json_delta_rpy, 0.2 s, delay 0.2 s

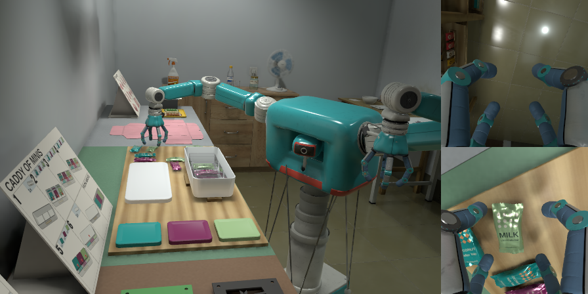R 457 -591 835, 0 -1 -100, 10 100 -1, 82, tips 0 -48 123, 48 0 123, 0 47 123, -47 0 123. L 335 443 990, 0 0 -100, -85 -52 0, 57, tips 0 35 123, 35 0 123, 0 -35 123, -35 0 123. Base. Camera 1209 865 1323, -59 -75 -30, -80 60 5

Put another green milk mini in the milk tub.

{"right": {"position": {"x": 10.3, "y": 2.4, "z": -10.5}, "rotation": {"roll": 0.0, "pitch": 0.1, "yaw": 3.0}}}
